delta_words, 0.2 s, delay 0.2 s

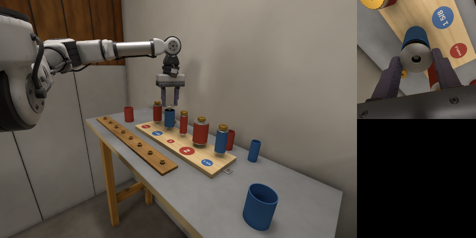R -29 184 682, 0 100 0, -92 0 -40, 44. Base. Camera 327, 2 35 94, 100 -4 0

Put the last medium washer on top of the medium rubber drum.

R down 10 tipaway 0 close 6
